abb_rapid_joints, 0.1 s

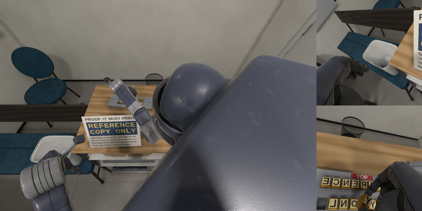R joints 25 28 -1 64 -23 -75 75, 517 -463 79, 17 15 -97, -2 -99 -16, 9, tips 15 29 124, 15 62 126, 7 44 68, -10 42 60, -21 41 55. L joints -34 17 -6 108 -21 -95 33, 429 4 230, 0 0 -100, -100 0 0, 96, tips 15 12 123, 21 -106 124, 4 -106 125, -13 -107 122, -28 -104 102. Torso joints 720. Base. Head -62 54. Camera 68 -66 772, 27 -52 -81, -88 -47 0
T_ROB_R: MoveAbsJ [24.6,28.3,-1.5,63.8,-23.0,-74.6,74.7], vmax, fine, tool0;
T_ROB_R: g_MoveTo 9.1;
T_ROB_R: Set_thumb [15.5,29.1,124.0];
T_ROB_R: Set_index [15.2,62.2,125.7];
T_ROB_R: Set_middle [6.9,44.1,67.8];
T_ROB_R: Set_ring [-10.3,41.7,60.0];
T_ROB_R: Set_little [-21.4,40.5,54.5];
T_ROB_L: MoveAbsJ [-33.8,17.1,-6.3,108.4,-21.2,-95.3,32.6], vmax, fine, tool0;
T_ROB_L: g_MoveTo 96.0;
T_ROB_L: Set_thumb [15.0,12.0,123.1];
T_ROB_L: Set_index [21.1,-105.7,124.2];
T_ROB_L: Set_middle [4.0,-106.2,125.3];
T_ROB_L: Set_ring [-12.6,-106.9,121.5];
T_ROB_L: Set_little [-28.2,-104.4,102.2];
Set_torso [720.1];
Set_base [0.0,0.0,0.0];
Set_head [-62.1,54.0];

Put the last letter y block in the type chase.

T_ROB_R: MoveAbsJ [24.8,31.5,-2.3,58.9,-16.1,-67.4,63.8], vmax, fine, tool0;
T_ROB_R: g_MoveTo 0.0;
T_ROB_R: Set_thumb [16.0,34.3,122.7];
T_ROB_R: Set_index [15.4,57.5,124.4];
T_ROB_R: Set_middle [6.8,44.0,67.6];
T_ROB_R: Set_ring [-10.5,42.0,59.7];
T_ROB_R: Set_little [-20.9,40.1,54.9];
Set_base [0.2,0.1,0.0];
Set_head [-61.9,54.0];
